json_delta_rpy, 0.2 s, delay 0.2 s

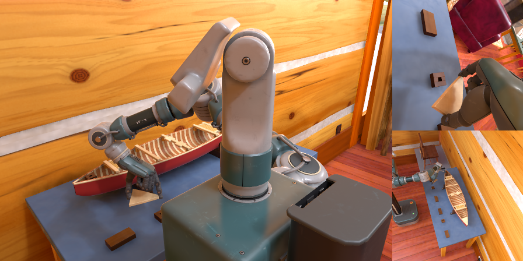R 511 -82 97, -14 13 -98, -66 -75 -1, 55, tips 15 1 125, 15 97 126, 6 45 63, -10 43 56, -22 42 51. Base. Camera -201 312 650, 70 -60 -40, -66 -75 -3

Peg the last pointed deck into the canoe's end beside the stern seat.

{"arm": {"position": {"x": 9.1, "y": 2.5, "z": 8.6}, "rotation": {"roll": 2.3, "pitch": -1.4, "yaw": -8.2}, "grip": 0.42}}
